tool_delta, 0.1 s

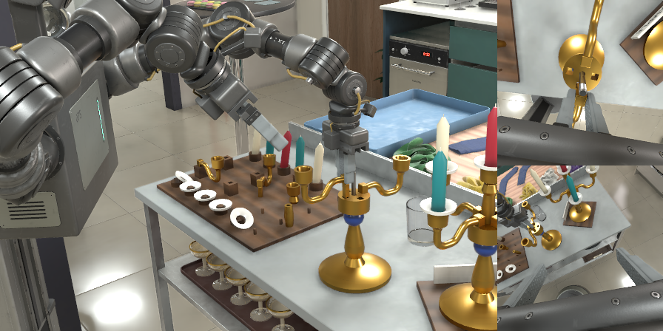R -2 364 1023, 56 78 28, 35 8 -93, 110. L 172 625 1397, 0 100 1, 48 1 -88, 17. Camera 889, -3 39 92, 100 7 0

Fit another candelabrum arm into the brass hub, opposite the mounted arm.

R500499500 L500499501499499501493
